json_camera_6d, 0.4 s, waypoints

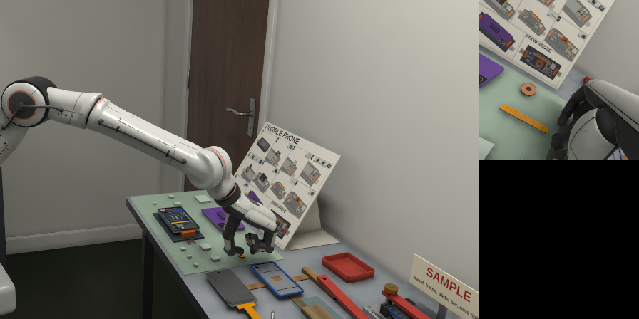R 18 246 1292, -11 93 34, 92 -3 39, 5, tips 25 47 155, 26 86 156, 9 62 105, -14 57 94, -30 56 85. Base. Camera 1395, 8 -96 -28
{"arm": {"position": [0.018, 0.246, 1.292], "rotation": [-0.373, -0.354, 0.858, 0.922, -0.035, 0.387], "gripper": 0.005, "thumb": [0.025, 0.047, 0.155], "index": [0.026, 0.086, 0.156], "middle": [0.009, 0.062, 0.105], "ring": [-0.014, 0.057, 0.094], "little": [-0.030, 0.056, 0.085]}, "base": [0.000, 0.000, 0.000]}

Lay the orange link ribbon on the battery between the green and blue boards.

{"arm": {"position": [0.010, 0.255, 1.312], "rotation": [-0.373, -0.354, 0.858, 0.922, -0.035, 0.387], "gripper": 0.005, "thumb": [0.025, 0.048, 0.155], "index": [0.026, 0.086, 0.156], "middle": [0.009, 0.062, 0.105], "ring": [-0.014, 0.057, 0.094], "little": [-0.030, 0.056, 0.085]}, "base": [0.000, 0.000, 0.000]}
